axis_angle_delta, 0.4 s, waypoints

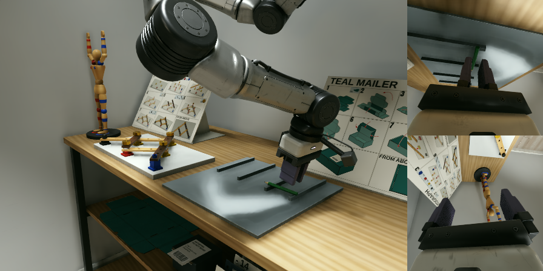R 494 237 396, 15 35 -93, -85 53 6, 94. L -28 -76 62, 19 16 -97, -62 78 0, 17. Camera -702 146 336, 97 -3 -25, -3 -100 -1

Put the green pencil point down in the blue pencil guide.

right position: 0.0 0.0 0.0
left position: 0.0 0.0 -2.5; rotation: -0.39 -0.18 -0.90 0.4
